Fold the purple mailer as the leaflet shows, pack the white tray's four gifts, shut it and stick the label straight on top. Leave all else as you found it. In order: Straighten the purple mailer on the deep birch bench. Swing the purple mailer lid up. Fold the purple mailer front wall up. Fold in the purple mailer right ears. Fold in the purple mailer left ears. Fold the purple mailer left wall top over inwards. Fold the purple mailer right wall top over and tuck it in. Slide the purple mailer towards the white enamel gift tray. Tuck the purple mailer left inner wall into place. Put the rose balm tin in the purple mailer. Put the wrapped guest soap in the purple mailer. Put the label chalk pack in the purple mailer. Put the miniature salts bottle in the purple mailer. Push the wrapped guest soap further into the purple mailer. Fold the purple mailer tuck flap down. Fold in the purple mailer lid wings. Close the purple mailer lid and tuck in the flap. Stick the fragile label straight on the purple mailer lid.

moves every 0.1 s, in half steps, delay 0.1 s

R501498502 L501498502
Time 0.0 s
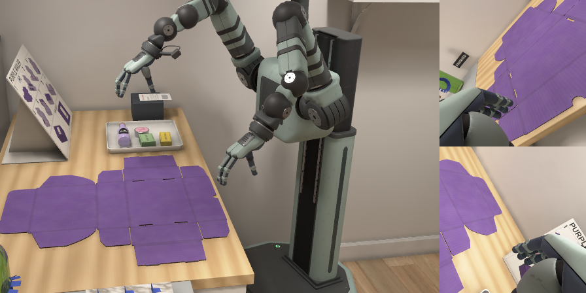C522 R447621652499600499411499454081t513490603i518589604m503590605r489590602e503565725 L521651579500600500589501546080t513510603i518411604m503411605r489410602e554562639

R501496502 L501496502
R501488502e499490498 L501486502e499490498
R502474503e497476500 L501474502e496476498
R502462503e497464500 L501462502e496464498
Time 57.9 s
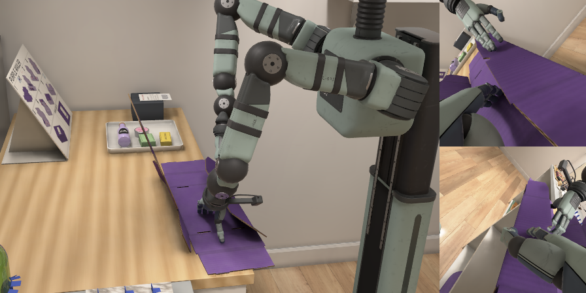C522 R515670614499600504497504400048t550567570i522620581m503635577r494624578e514560670 L507676553498600499524500403080t513531589i518390589m503389590r489389588e531567534

R498504497505506497500m500495507 Lm506521509
R520492501498504497500m500496505 Lm506521509
R542482504490502497500m500497503e517502545
R557486508479498498500r490494506e524524569
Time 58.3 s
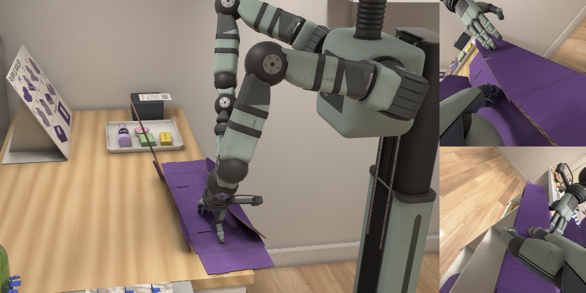C522 R517668614499600501498501400046t550567570i522620581m504630585r487619584e516560675 L506676552498600500524500403080t513531589i518390589m505390591r489389588e531567534

R561496511467492499500r490497503e528550578
R560514509457490498500r493500499e526574575 Lm503520509
R552528505454492498500r498507493e523590560 Lm503520509
R542540504454496498500r506505495
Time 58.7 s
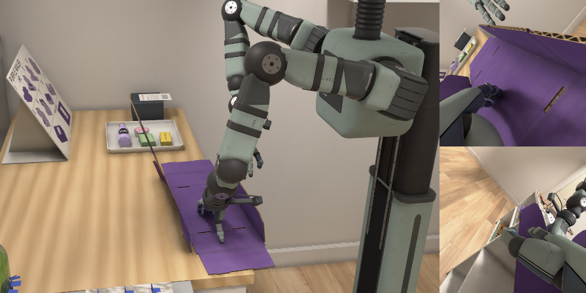C522 R530669615500597475503475403045t550567570i522620581m504628586r477616587e522574691 L507676553498600500524500403080t513531589i518390589m505391591r489389588e531567534

R532536511462498498500r507505495 Lm502518509
R517518535483498500500r505505495
R502498555503496500500
R493490563510498500500 Lm501517508
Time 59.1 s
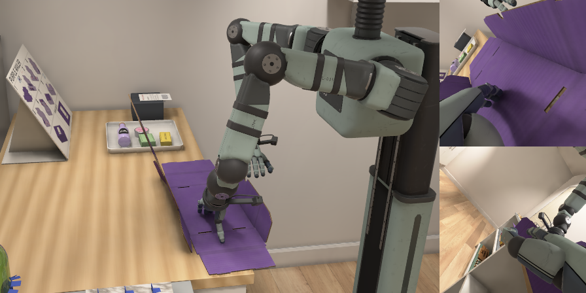C522 R535674620502590456506456410045t550567570i522620581m504628586r484621583e527582697 L507676553498600500523500403080t513531589i518390589m506391592r489389588e531567533

R492490565512498499500
R492490565512498499500 Lm501516508
R492488565513498501500 Lm501516508
R492490562511498502500
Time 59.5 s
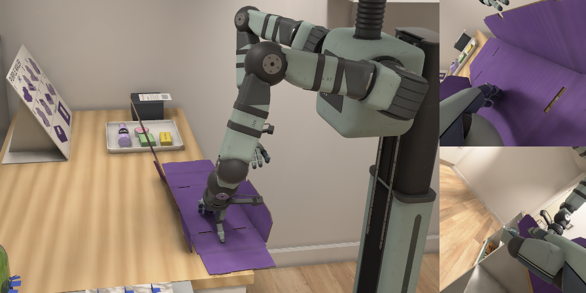C522 R534672635503593464507463407045t550567570i522620581m504628586r485623581e532572701 L507676553498600500523501403080t513531589i518390589m505391592r489389588e531567533

R492490555510498500500 Lm500515508
R496494532
Lm500514507
hold
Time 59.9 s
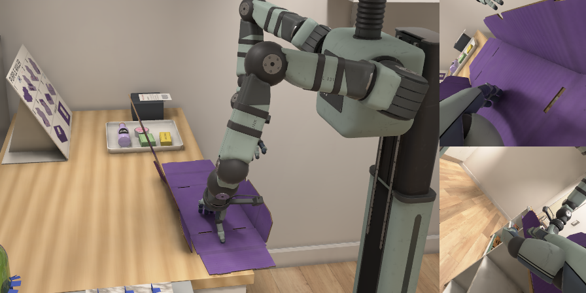C522 R533670644502595469508469405045t550567570i522620581m504628586r485623581e534567702 L507676553498600500523501403080t513531589i518390589m504391592r489389588e531567533

hold
Lm500514507
Lm500513507
R501504480497500500500
R502508454493498500500 Lm500513507
R503510439490498500500 Lm500512507
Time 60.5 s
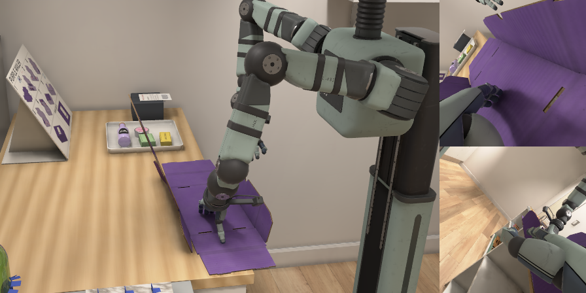C522 R533671640503594466508466406045t550567570i522620581m504628586r485623581e533570701 L507676552499600500523500403080t513531589i518390589m504391591r489389588e531567533

R503512434487500499500
R503512434487500499500
R504512436487498499500 Lm499512507
R502510437487498499500
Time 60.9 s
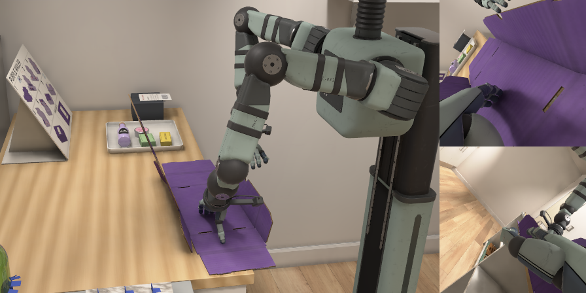C522 R533674626504591458509458410045t550567570i522620581m504628586r485623581e528580698 L507676552499600500523500403080t513531589i518390589m504390591r489389588e531567533

R501508436490500500500
R488492452507502500500 Lm499512507
R471470476531502503500e483440475
R457458491545504505500 Lm499511507
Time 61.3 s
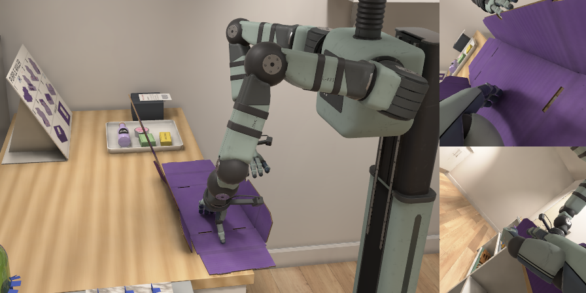C522 R531673617504591460508460409045t550567570i522620581m504628586r485623581e523578692 L507676552499600500522500403080t513531589i518390589m504390591r489389588e531567533

R452460495549506504500
R444474490548512503500r499503495
R438492485546514502500r498504495
R449506487533512501500r496503495
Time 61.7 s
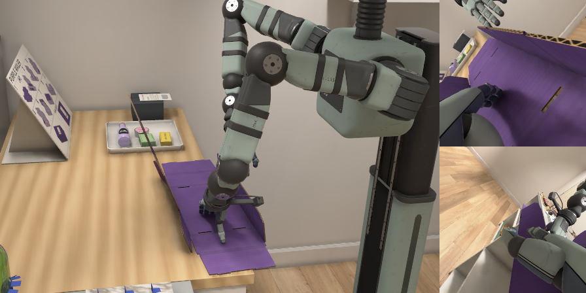C522 R521667616500600493503493400045t550567570i522620581m504628586r487624580e518560679 L507676552499600500522500403080t513531589i518390589m503389591r489389588e531567533

R464512491517506500500r493503495 Lm500512507
R476516497507502500500r491501497
R479516498504500499500r490497503
R474518498506502501500r490493508
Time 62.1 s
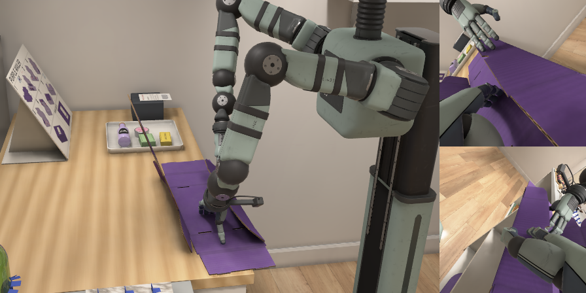C522 R514669615499600505501505400045t550567570i522620581m505629585r487628572e515559672 L507676552499600500523500403080t513531589i518390589m502389591r489389588e531567534

R472522498507504500500m499500501r491490512 Lm501512507
R477520499m497498503 Lm503512507
Rm493497505r490490512
R488514501m489495505r490490512 Lm504512507
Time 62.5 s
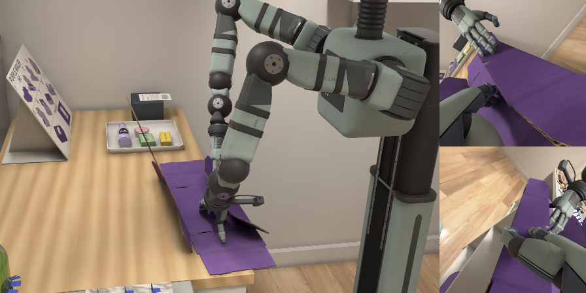C522 R511670614498600504502504400046t550567570i522620581m508630585r489628573e514561671 L507676552498600499523500403080t513531589i518390589m501389591r489389588e531567534

R488514501r491490512
Rm489502496r491490512 Lm504512507
R488518504m489504494r491489512 Lm505512507
R488524504
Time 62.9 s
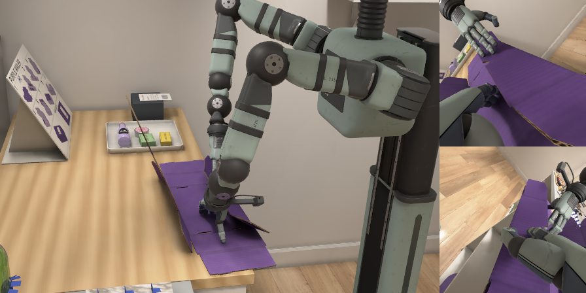C522 R511670614498600503503503400045t550567570i522620581m507629586r489627575e514561671 L507676552498600499523500403080t513531589i518390589m502389591r489389588e531567534

R490528502m489504494r491489512
R490528502m489504494r491490512 Lm505512507
R488526501m489504494
Rm489503494r490490512
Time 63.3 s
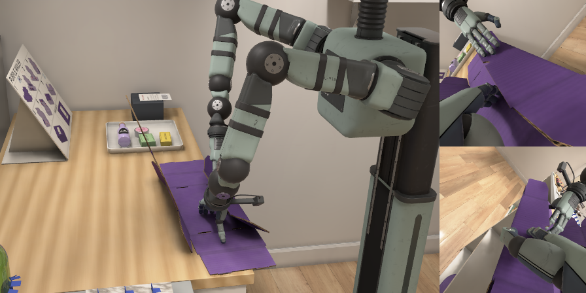C522 R511672614497600501503501400048t550567570i522620581m505635578r490629571e514563672 L507676552498600499523500403080t513531589i518390589m502390591r489389588e531567534

Rm489501497r490490513 Lm506511507
Rm489499500r490490513
Rm491496505r490491513
Rm492493509
Rm493491512
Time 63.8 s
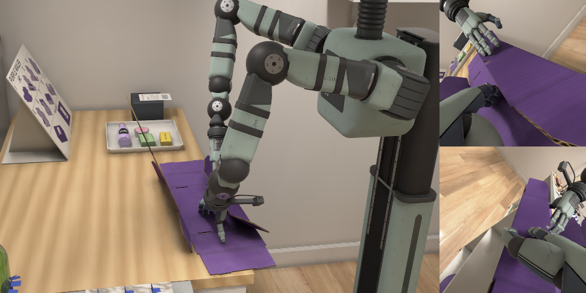C522 R511672614497600501503501400049t550567570i522620581m503636576r491630570e514563672 L507676552498600499524500403080t513531589i518390589m503389591r489389588e531567533

R490518502m494490513
R490520502518508495500m495490513r490491513
Lm506512507
Rr490491513
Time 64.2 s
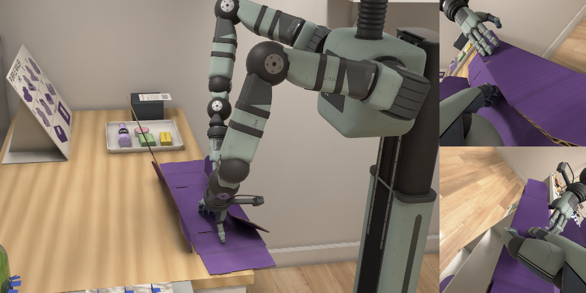C522 R511672614497600500503500400048t550567570i522620581m504634579r491628573e514563672 L507676552498600499524500403080t513531589i518390589m503389591r489389588e531567533

Rr490491513
hold
Rm494491511
Rr490491512
Rr490491512
Rm494492510 Lm506513506
Rm494493509
Rm493493508r490490512
Rm493494507
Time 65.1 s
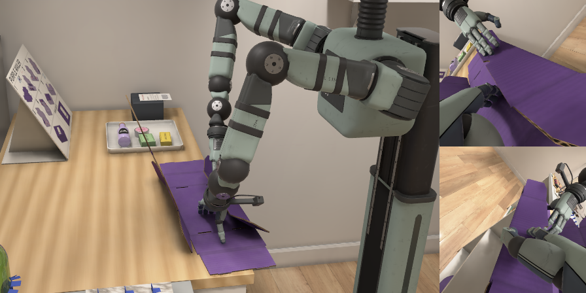C522 R511672613497600500503500400047t550567570i522620581m504633580r492628574e514563672 L507676552498600499524499403080t513531589i518390589m503389590r489389588e531567534

Rm492495506
Rm492497504 Lm506512507
Rm492497503
Rm492497503r490490512
hold
R505504507517508496500r490490513
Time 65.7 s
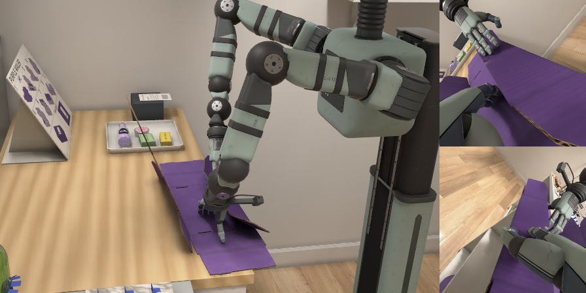C522 R511672614497600500503500400048t550567570i522620581m504634578r492628572e514563672 L507676552498600499524499403080t513531589i518390589m503389590r489389588e531567534

R523482508511508495500m491497504r490490512 Lm506512508
R541474513498504494500m493498502r490490512
R559478517484498494500m500502498r491489511
R569494518469492495500m506501499r493492508e529540575 Lm503514508
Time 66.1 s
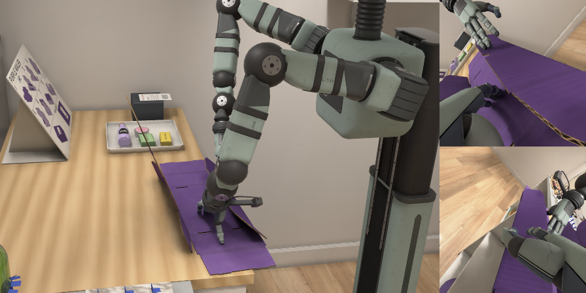C522 R518667615499600495503495400046t550567570i522620581m496631583r481619584e517561679 L507676552499600500524500403080t513531589i518390589m506387590r489389588e531567533

R565512516458490496500m507500500r498495505 Lm503515508
R556530510453492496500m505497504r505501501 Lm503515508
R549540504453494496500r508506495
R533532519466496497500r506506494 Lm503514508
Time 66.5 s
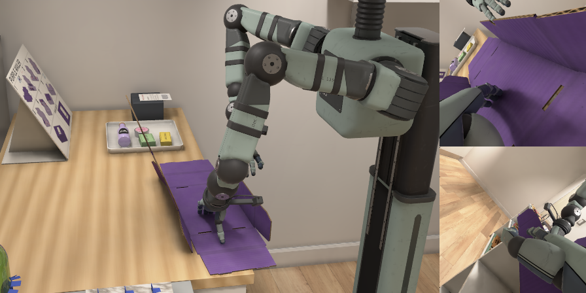C522 R530672616503593464509463407045t550567570i522620581m503630585r483618587e523578692 L507676552499600499524500403080t513531589i518390589m505389590r489389588e531567534

R512514545484498499500r502504495 L509518496m502514508
R497498561500498500500
R490492566508498501500
R490490566513498501500 Lm501514508
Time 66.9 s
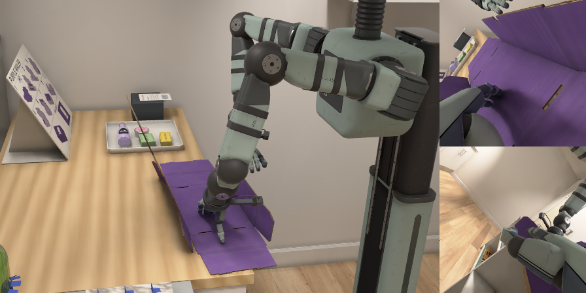C522 R531673630504592460511460409045t550567570i522620581m503629586r485622582e529578699 L507676552499600500523500403080t513531589i518390589m505389590r489389588e531567534

R490488569513498501500
R488488567513498501500
R488490567511498502500 Lm501514508
R492494547508498501500
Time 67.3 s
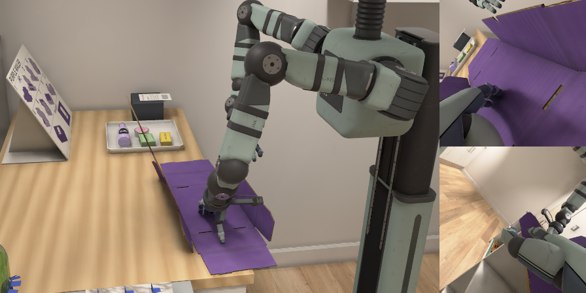C522 R528671644503595468512468406045t550567570i522620581m503629586r485622582e533569702 L507676552499600500523500403080t513531589i518390589m504389590r489389588e531567534

R497496520504498499500
Lm501514508
Lm500514508
hold
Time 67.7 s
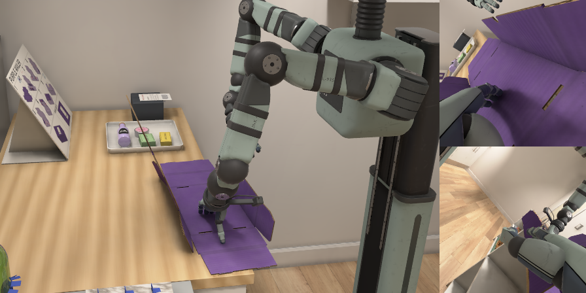C522 R528670646504595469513469406045t550567570i522620581m503629586r485622582e533567701 L507676552499600500523500403080t513531589i518390589m504389590r489389588e531567534

hold
hold
R500502497
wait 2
R500500500
hold
Rt501500501 Lm500514509
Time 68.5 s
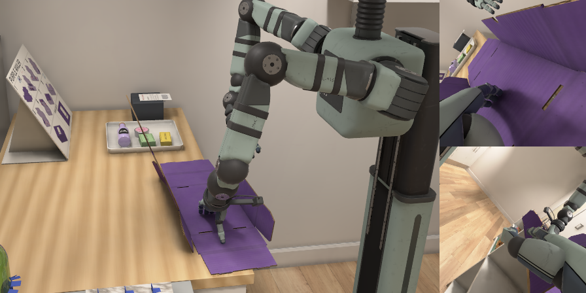C522 R528671646504595469513469406045t550567570i522620581m503629586r485622582e533568701 L507676552499600500523500403080t513531589i518390589m504389590r489389588e531567534

Rt507490509i499498502m500499501
Rt508461525i497495505m500495503r501498502 Lm499514509
Rt488430529i496492507m500487505r502495503
Rt460420514i496492506m500487503r504491505
Rt456441500m500488501r503494503
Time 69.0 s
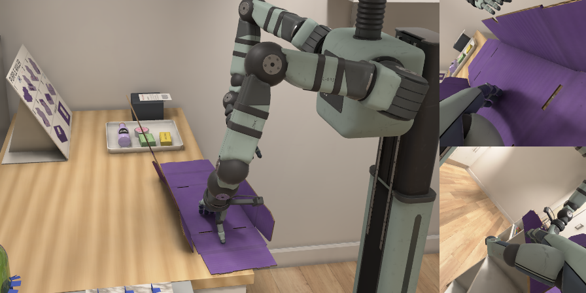C522 R528671646504595469513469406081t553519599i519614587m503619591r487618585e533568701 L507676552499600500523500403080t513531589i518390589m504389591r489389588e531567533

Rt470464487r502496502 Lm500515508
Rt491484491r501498501
Rt496493494
Rt496498496 Lm500515507
